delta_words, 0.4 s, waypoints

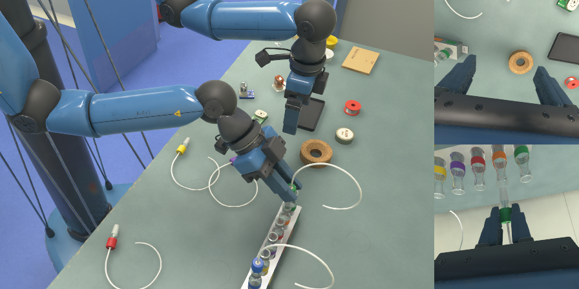R 134 600 436, 63 71 -33, 46 0 89, 19. L 171 585 634, 0 100 0, 41 0 91, 94. Camera 767, -1 73 68, 100 1 0

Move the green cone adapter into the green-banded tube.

R right 1 up 4 away 2 close 19 L right 0
